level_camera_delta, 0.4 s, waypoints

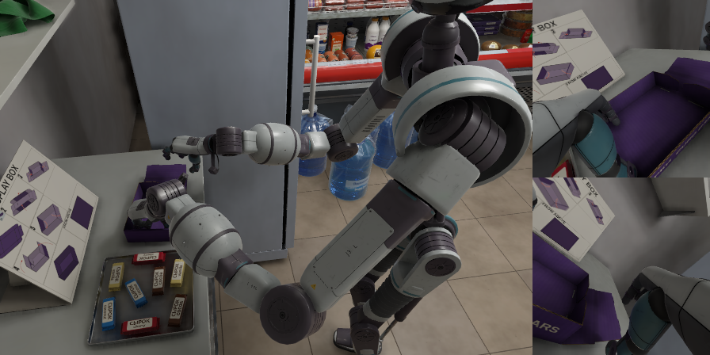R -310 865 1109, -36 86 35, -87 -45 19, 49, tips 22 10 152, 22 104 153, 9 54 93. L -357 926 858, 6 98 20, 97 -1 -25, 51, tips 21 -9 154, 21 -108 154, 9 -54 93. Base. Camera 948, 0 65 76, 100 1 0

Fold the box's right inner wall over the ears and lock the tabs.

R485505525476486476504t501498501i500504501m500500500 L498512499499500502486t500495500i499500500m500500500 B500500500
